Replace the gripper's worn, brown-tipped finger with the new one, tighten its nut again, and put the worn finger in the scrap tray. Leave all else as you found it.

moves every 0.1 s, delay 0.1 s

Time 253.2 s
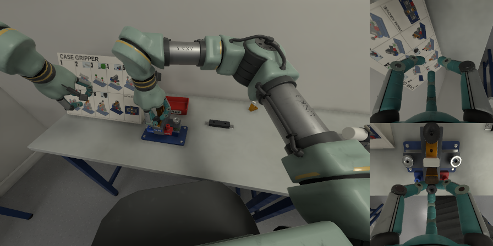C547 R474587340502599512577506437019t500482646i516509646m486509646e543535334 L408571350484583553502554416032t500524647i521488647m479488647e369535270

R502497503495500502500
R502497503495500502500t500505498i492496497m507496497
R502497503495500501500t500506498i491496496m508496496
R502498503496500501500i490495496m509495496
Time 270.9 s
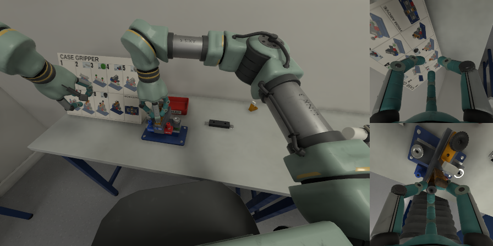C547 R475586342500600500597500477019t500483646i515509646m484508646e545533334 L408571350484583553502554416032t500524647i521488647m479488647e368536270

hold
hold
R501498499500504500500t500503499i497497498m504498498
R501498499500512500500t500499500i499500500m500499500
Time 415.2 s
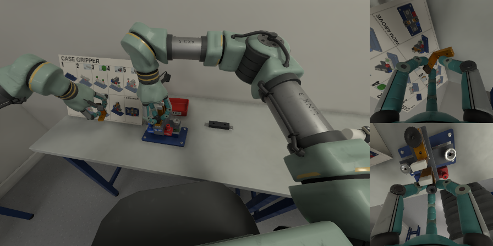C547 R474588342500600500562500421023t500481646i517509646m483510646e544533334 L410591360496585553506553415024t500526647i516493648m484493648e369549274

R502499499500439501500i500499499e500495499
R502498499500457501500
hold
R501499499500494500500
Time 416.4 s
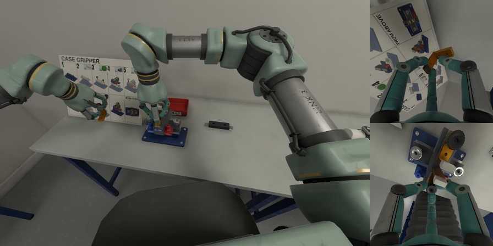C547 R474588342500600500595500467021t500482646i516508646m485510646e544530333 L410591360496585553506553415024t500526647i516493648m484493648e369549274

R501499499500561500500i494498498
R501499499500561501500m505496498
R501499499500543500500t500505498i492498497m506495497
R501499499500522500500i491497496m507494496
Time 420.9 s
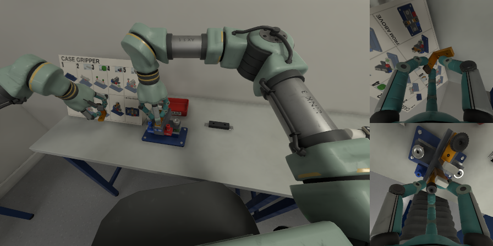C547 R474588342500600500597500477025t500479646i518510646m482511646e544530333 L410591360496585553506553415024t500526647i516493648m484493648e369549274

R502499499500503500500t500501500i498499500m502498500
R502499499500506501500t500505498i493496497m506496497
R501499499500511501500t500501500i499499500m501500500
R501499499500529500500t500504499i495497498m504498498
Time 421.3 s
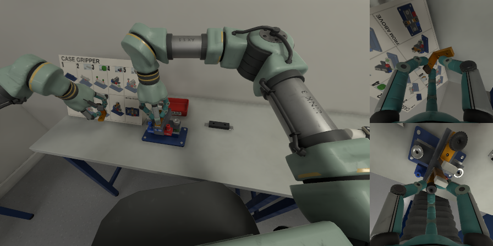C547 R474588342500600500597500474022t500481646i516509646m484509646e545530333 L410591360496585553506553415024t500526647i516493648m484493648e369549274

R501498499500548500500t500507498i491496497m508495497
R501499499500561500500i490496496m508494496
R501499498501562500500t500507497m508494496
R501499498500543500500
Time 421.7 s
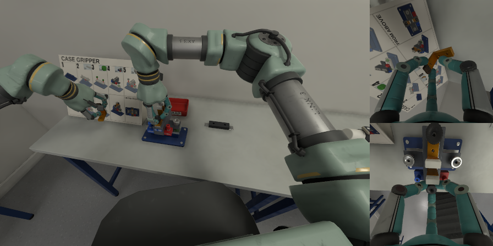C547 R474588342500600500573500431019t500483646i516508646m485510646e545532334 L410591360497585553506553415024t500526647i516493648m484493648e369549274

R501498498500522500500
hold
hold
hold
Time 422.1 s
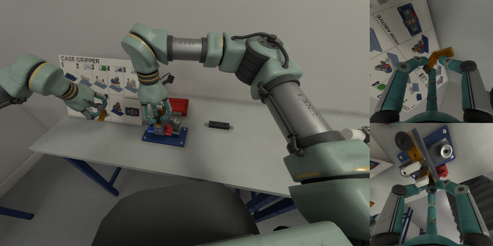C547 R474588342500600500541500409019t500483646i515508646m485509646e544534334 L410591360496585553506553415024t500526647i516493648m484493648e369549274

R501498499500494500500t500503499i495498498m503497498
R501498499500486500500t500501500i499500500m500500501
R501498499500468500500t500498500i501501500m499501500
R501498499500451500500t500497500i502501500m498502500
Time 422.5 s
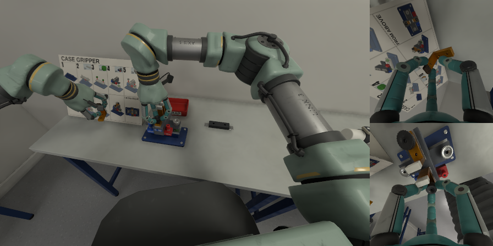C547 R474588342500600500547500412020t500482646i516509646m485509646e544533334 L410591360496585553506553415024t500526647i516493648m484493648e369549274

R501499499500439500500
R501499499500439500500e499494498
R502499499500457501500i501500500m500500499
hold
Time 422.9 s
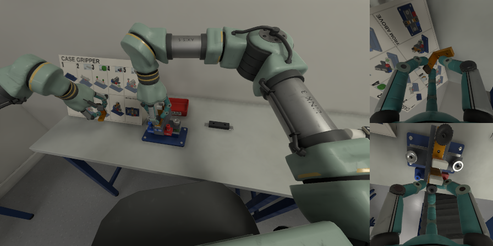C547 R474588342500600500591500459025t500479646i517510646m483511646e544530333 L410591360496585553506553415024t500526647i516493648m484493648e369549274

hold
Rm499500501
Rt500499500i501501500
Rt500503500i497499500m500499501
R501499499t500501500i498500500m499500501
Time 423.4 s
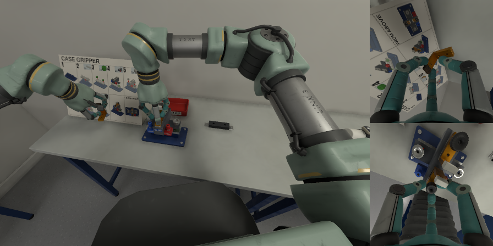C547 R474588342500600500597500477026t500479646i518510647m482511646e545530333 L410591360496585553506553415024t500526647i516493648m484493648e369549274

R501499499500502500500t500504498i494497497m504497498
R501499499500506500500t500507497i490494495m509495496
R501499499500512500500t500505498i493496497m506496497
R501498499501529500500t500503499i495497498m503498499
R501498498501548500500t500504499i494497498m504497499
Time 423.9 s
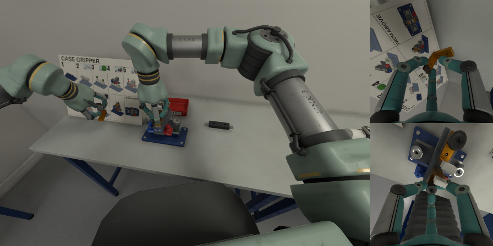C547 R474588342500600500596500470020t500482646i516509646m485509645e545530333 L410591360496585553506553415024t500526647i516493648m484493648e369549274

R501498498500561500500
R501499499500561500500i493497497m504496498e497513503
R501499499500543500500t500505498i492497496m505496497
R501499499500522500500t500506498i491496496m506495497
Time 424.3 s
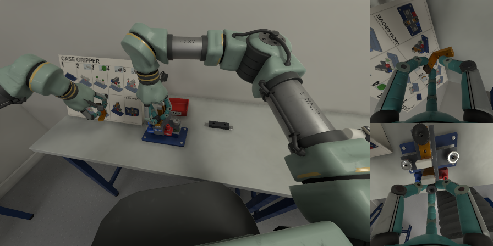C547 R474588342500600500558500419021t500482646i516509646m485509646e545532334 L410591360496585553506553415024t500526647i516493648m484493648e369549274

Rt500505498i492497497m505496497
Rt500504498i494497497m503497498
hold
R501499499500499500500t500503499i495498498m503498499
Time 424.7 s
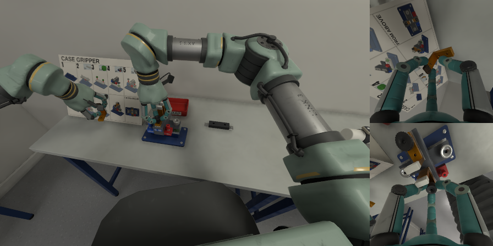C547 R474588342500600500541500409020t500482646i516509646m484509646e544534334 L410591360496585553506553415024t500526647i516493648m484493648e369549274

R501498499500494500500t500501500i498499500m501499500
R501498499500487500500t500499500i501500500m499500500
R501498499500469500500t500498500i502501500m498501500
R501499499500451500500
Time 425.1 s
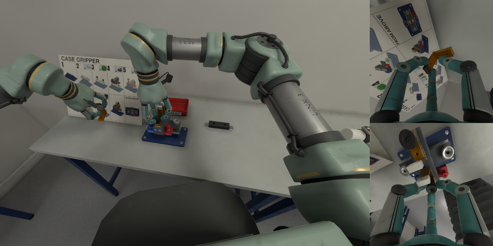C547 R474588342500600500550500414022t500481646i517510647m483509646e544533334 L410591360496585553506553415024t500526647i516493648m484493648e369549274

R502499499500439500500
R502499499500439500500m501500500
R502498498500457501500t500499500m501500500
Ri501501500m499500500
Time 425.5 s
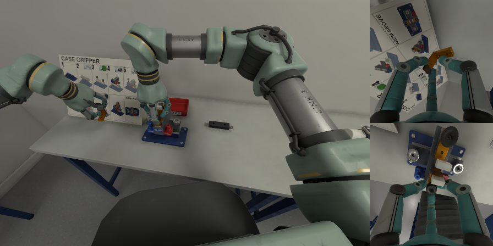C547 R474588342500600500594500467025t500480646i518510646m483510646e544530333 L410591360496585553506553415024t500526647i516493648m484493648e369549274

R501499499t500499500
R501499499500499500500t500499500
hold
hold
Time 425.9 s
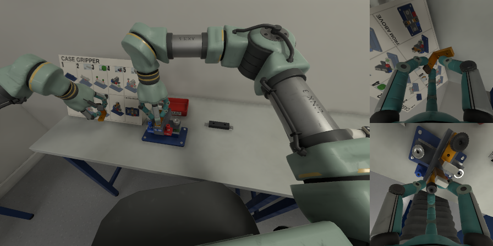C547 R474588342500600500597500477027t500479646i519511646m482510646e545529333 L410591360496585553506553415024t500526647i516493648m484493648e369549274

R501499499500502500500t500503500i497498500m503499500
R501499499500503500500t500502499i497498499m502499499
R502499499500506500500t500505498i493496497m506497497
R502499499500511500500t500499500i499500500m499500500
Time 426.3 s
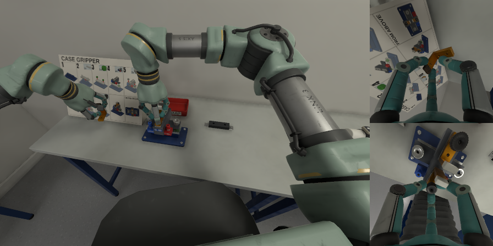C547 R474588342500600500597500476024t500480646i517510646m483510646e544529333 L410591360497585553506553415024t500526647i516493648m484493648e369549274

R501499499500529500500t500502500i496498499m503498500
R501499499501548500500t500505499i493496497m506496498e498512503
R501499499501561500500
R501499499500562500500t500505498i492496496m507495496
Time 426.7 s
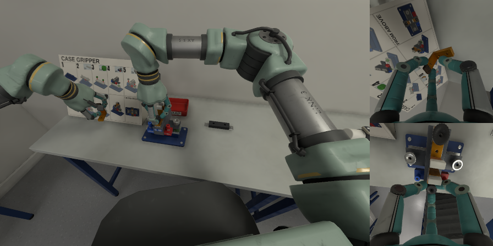C547 R474588342500600500579500439020t500482646i516508646m485509646e544531334 L410591360496585553506553415024t500526647i516493648m484493648e369549274

R501499499500543500500
R501499499500522500500
hold
hold
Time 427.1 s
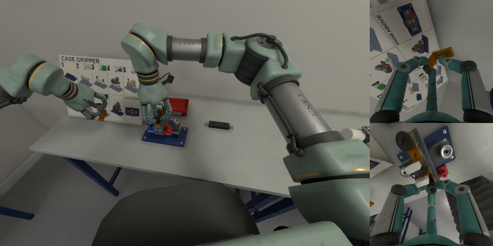C547 R474588342500600500542500409019t500482646i516508646m485509645e544534334 L410591360496585553506553415024t500526647i516493648m484493648e369549274

hold
R501498499500494500500t500502499i496499498m503498498
R501498499500487500500t500499500i499500500m501500500
R501498499500468500500t500498500i501501500m499501500
R501498499500451501500
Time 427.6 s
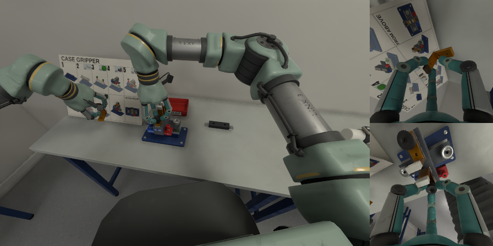C547 R474588342500600500547500412020t500482646i516509646m484509645e544534334 L410591360496585553506553415024t500526647i516493648m484493648e369549274

R501498499500439501500
R502499499500439500500
R502499499500457500500i500499500
hold
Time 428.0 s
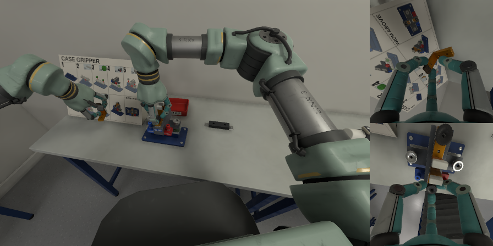C547 R474588342500600500591500459023t500480646i517510646m484510645e544530333 L410591360496585553506553415024t500526647i516493648m484493648e369549274

hold
R501499499500499500500
hold
hold
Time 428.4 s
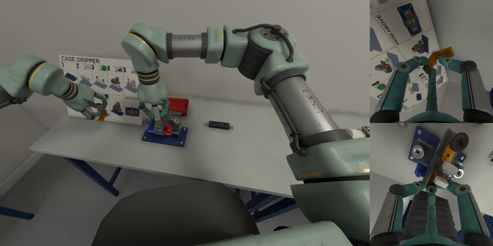C547 R474588342500600500597500477024t500480646i517509646m483510645e545529333 L410591360496585553506553415024t500526647i516493648m484493648e369549274

R501499499500501500500t500502501i498499501m498501501
R501499499500503500500t500501500i498499499m501499500
R501499499500506500500t500503499i494497497m505497498
R502499498500512501500t500501499i497499498m503498499
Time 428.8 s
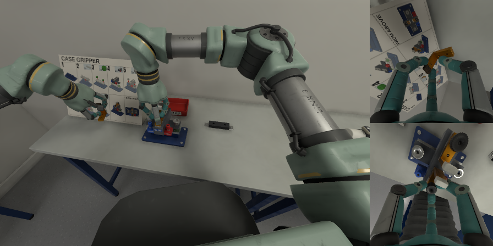C547 R474588342500600500597500475023t500481646i516509646m483510646e544529333 L410591360497585553506553415024t500526647i516493648m484493648e369549274

R501499498501529501500t500502499i496498499m503498499
R501498498501548500500t500503499i495498499m503497499e498512503
R501498499500561500500i494498498m504497499
R501499499500562500500t500504499i493498497m505496498
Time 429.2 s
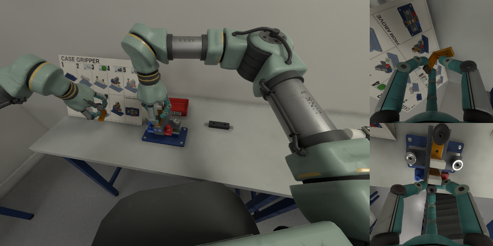C547 R474588342500600500579500439021t500482646i516508646m485510646e545531334 L410591360496585553506553415024t500526647i516493648m484493648e369549274

R501499499500543500500t500505498i492497496m505496497
R501499498500521500500i491497496m506495497
Rt500504498i492497497
R501498499500501500500t500503499i494498498m504496498
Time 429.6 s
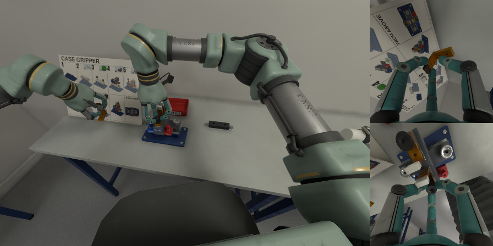C547 R474588342500600500542500409019t500483646i516508646m485509645e544534334 L410591360496585553506553415024t500526647i516493648m484493648e369549274

R501498499
R501498499500499500500t500502499i495499498m503497499
R501499499500495500500t500501499i498500499m501499499
R501498499500487500500t500499500i501500500m499500500
R501498499500469500500t500498500i501501500m499501500
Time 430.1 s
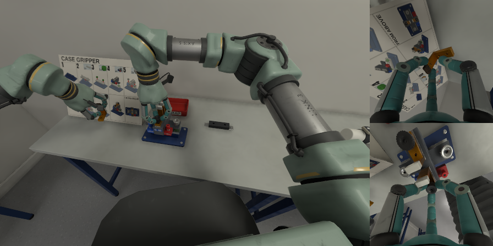C547 R474588342500600500545500411021t500482646i516508646m484509646e544534334 L410591360496585553506553415024t500526647i516493648m484493648e369549274

R501498499500451500500m499501500
R501499499500439501500
R502499499500439501500
R502499499500457500500
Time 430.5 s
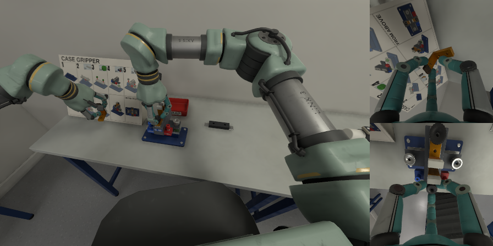C547 R474588342500600500587500451024t500480646i518509646m483510646e544531334 L410591360496585553506553415024t500526647i516493648m484493648e369549274

hold
hold
Ri501500500
R501499499500500501500
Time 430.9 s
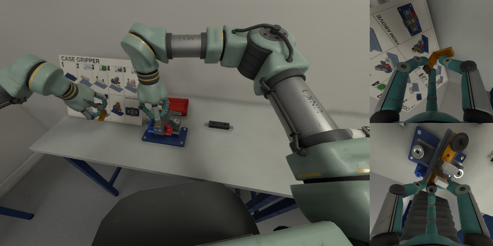C547 R474588342500600500597500477024t500480646i517509646m483510646e544529333 L410591360497585553506553415024t500526647i516493648m484493648e369549274

hold
hold
R502499499500501500500t500502501i497499500m502498501
R502499499500502500500t500501500i497499499m502498500
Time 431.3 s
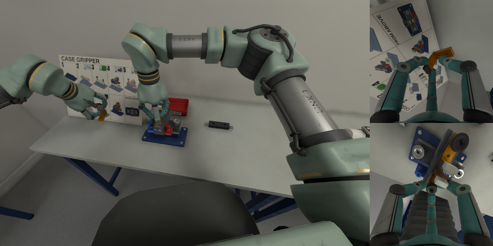C547 R474588342500600500597500477024t500480646i518509646m483510646e545529333 L410591360496585553506553415024t500526647i516493648m484493648e369549274

R501499499500506500500t500504498i492497497m506496497
R501499499500512500500t500504498
R501499499500530500500t500503499i495498498m504497498
R501498499500548500500t500503499i495498498m504497498
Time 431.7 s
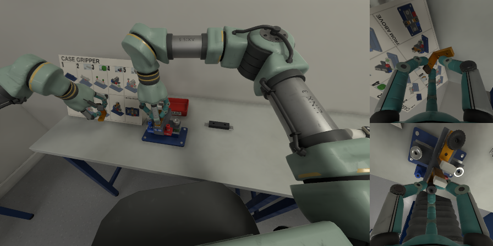C547 R474588342500600500594500467021t500482645i516508646m484510646e545530333 L410591360496585553506553415024t500526647i516493648m484493648e369549274

R501498498500561500500e498512503
R501498498500561500500i494497497m506496497
R501499498500543500500t500504498i493497497m506495497
Rt500505498i492496496m507495496
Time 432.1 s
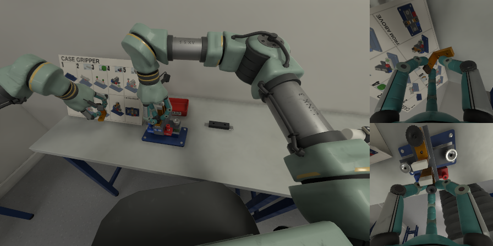C547 R474588342500600500551500414020t500482646i516508646m485510646e545533334 L410591360496585553506553415024t500526647i516493648m484493648e369549274

R501498499501506500500t500504498i493497497m505496497
hold
hold
R501498499500494500500t500503499i495498498m504497498
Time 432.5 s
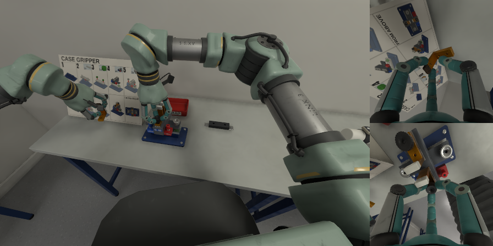C547 R474588342500600501541500409020t500482645i516508646m485509645e544534334 L410591360496585553506553415024t500526647i516493648m484493648e369549274

R501498499500487500500t500501500i498499500m501499500
R501498499500469500500t500499500i501500500m499500500
R501498499500451500500t500499500i501500500m499501500
R502498499500439500500
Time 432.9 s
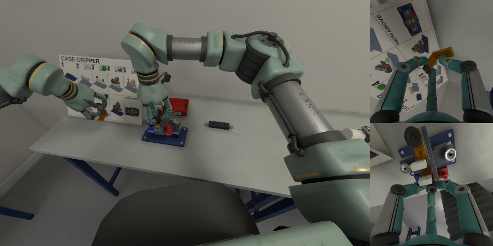C547 R474588342500600500555500417021t500481646i516509646m484509646e544533334 L410591360496585553506553415024t500526647i516493648m484493648e369549274

R502499499500439500500
R502499499500457500500
hold
R501499499500494500500
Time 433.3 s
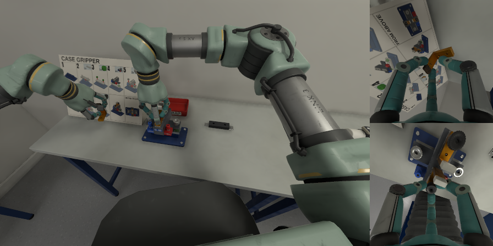C547 R474588342500600500597500475023t500480646i517509646m483510646e545529333 L410591360496585553506553415024t500526647i516493648m484493648e369549274

hold
hold
R501499498500501500500t500502501i498500501m502499501
R501499498500503500500t500501500i497499499m502499499
R501499499500506500500t500504498i493497497m506496497
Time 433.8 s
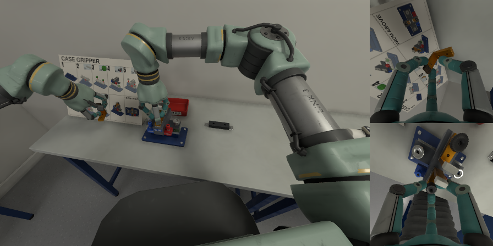C547 R474588342500600500597500477023t500481646i517509646m483510646e544529333 L410591360496585553506553415024t500526647i516493648m484493648e369549274

R502499499500512500500t500504498i492496496m506496497
R502499499500529501500t500504498e499510503
R501499499500548501500t500503499i494497497
R501499499500561501500i494498498m504497498
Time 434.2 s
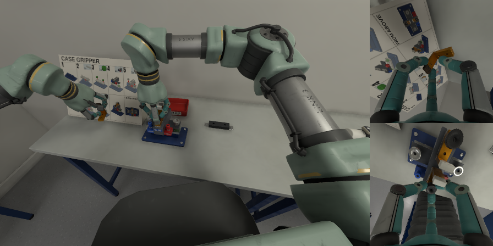C547 R474588342500600500592500462020t500482645i516508646m485509645e545530333 L410591360497585553506553415024t500526647i516493648m484493648e369549274

R501499499500561500500t500504499
R501499499500543500500i493497497m505496497
R501499499500522500500t500505498i492496496m506495497
Ri492497497m505495498
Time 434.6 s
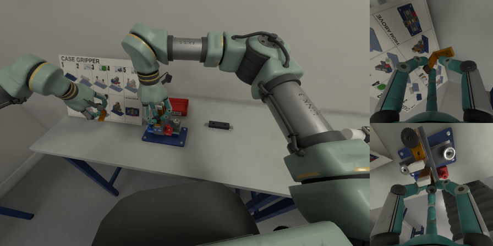C547 R474588342500600500546500411020t500482646i516508646m485510645e545533334 L410591360496585553506553415024t500526647i516493648m484493648e369549274

Rt500503499i494498498m503496499
hold
R501498499500499500500t500502499i495499498m503497498
R501498499500494500500t500501499i498499499m501499499
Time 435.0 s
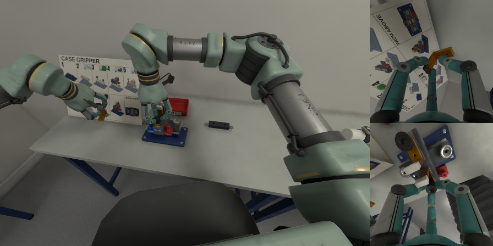C547 R474588342500600500541500409020t500482646i516508646m485509646e545534334 L410591360496585553506553415024t500526647i516493648m484493648e369549274

R501499499500487500500t500499500i501500500m500501500
R501499499500469500500t500498500i502501500m499501500
R501499499500451500500t500499500m499501500
R501498499500439500500
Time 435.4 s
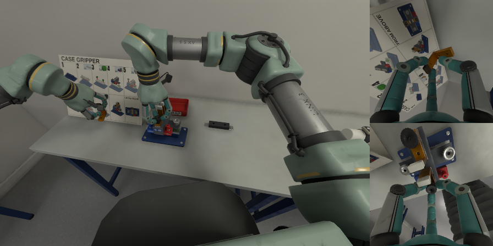C547 R474588342500600500555500417023t500481646i517509646m483510646e544533334 L410591360496585553506553415024t500526647i516493648m484493648e369549274

R502498499500439500500
R502498499501457500500i501501500
hold
R501499498500494500500t500499500m499500500
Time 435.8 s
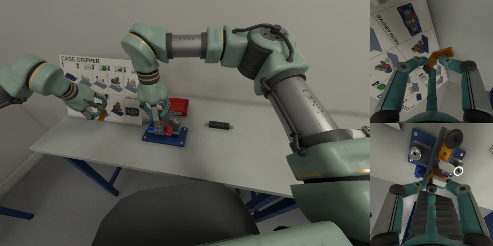C547 R474588342500600500596500472024t500480646i518509646m483510646e544529333 L410591360496585553506553415024t500526647i516493648m484493648e369549274

R501499499
hold
hold
R501499498500502501500t500502501i497499501m502498501
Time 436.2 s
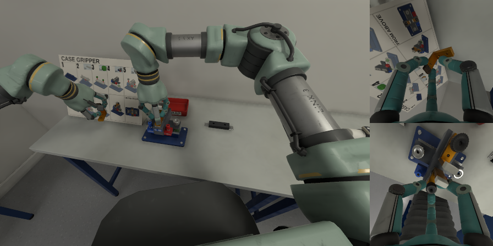C547 R474588342500600500597500477026t500479646i518510646m482511646e544529333 L410591360496585553506553415024t500526647i516493648m484493648e369549274

R501499498500503501500t500501500i497499499m502499499
R502499499500506500500t500505498i493496497m507496497
R502499499500512500500t500501500i498499499m501500500
R501499499500529500500t500503499i495497498m504498499e498509502
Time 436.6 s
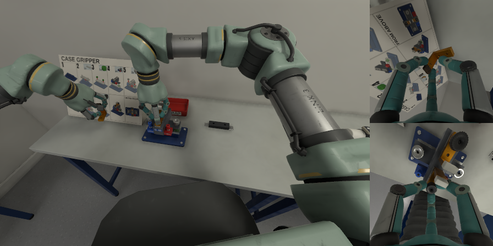C547 R474588342500600500597500474022t500481646i516509646m484509646e545529333 L410591360496585553506553415024t500526647i516493648m484493648e369549274

R501499499500548500500t500504499i494497498m506497498
R501499499500561500500m506496497
R501499499500561500500i493498497m505495497
R501499499500543500500t500505498i492497497m506495497
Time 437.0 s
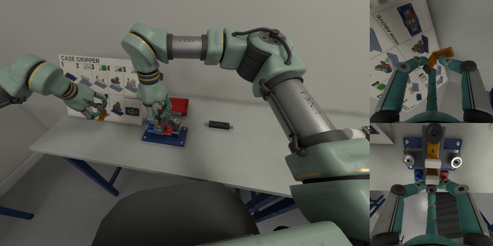C547 R474588342500600500573500431020t500482646i516508646m485510646e544531334 L410591360496585553506553415024t500526647i516493648m484493648e369549274

Rt500506498i491497496m507494496
R501499499501506500500i491496496
Rm508495496
hold
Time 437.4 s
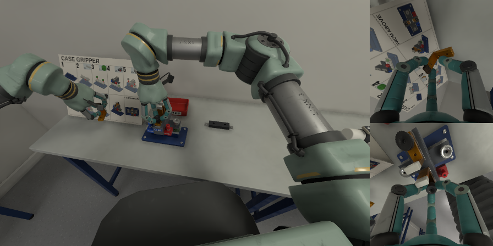C547 R474588342500600500542500409019t500482646i515508646m485509646e544533334 L410591360496585553506553415024t500526647i516493648m484493648e369549274

hold
R502498499500495500500t500504498i493497497m506496497
R501498499500487500500t500501499i498499499m502499499
R501498499500469500500t500499500i501500500m499500500
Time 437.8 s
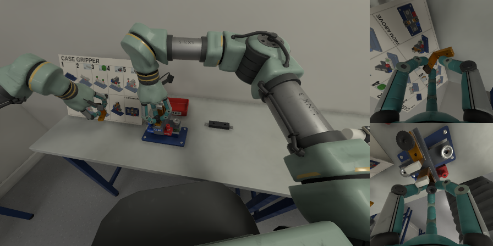C547 R474588342500600501545500410020t500482646i515509646m485509646e544533334 L410591360496585553506553415024t500526647i516493648m484493648e369549274

R501498499500451500500t500498500i502501500m498501500
R502499499500439500500i502500500
R502499499500439500500e499495499
R502499499500457500500m500501500
